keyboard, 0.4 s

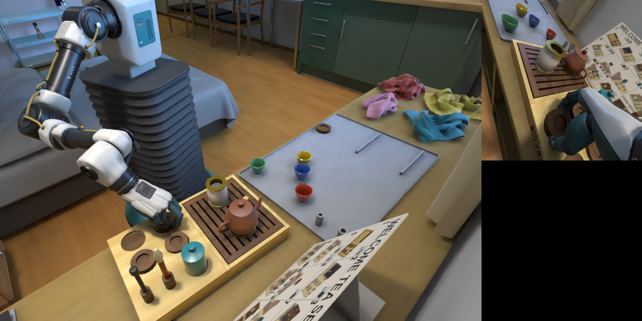R -228 574 465, 0 100 0, 98 0 -22, 51, tips 15 13 124, 24 78 125, 6 79 125, -10 42 56, -22 41 51. Base. Camera 631, -3 63 77, 100 4 0

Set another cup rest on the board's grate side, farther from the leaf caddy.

> a1 f2 x15 thumb -1 -3 1 index 0 1 1 middle 0 1 1 ring 1 1 0
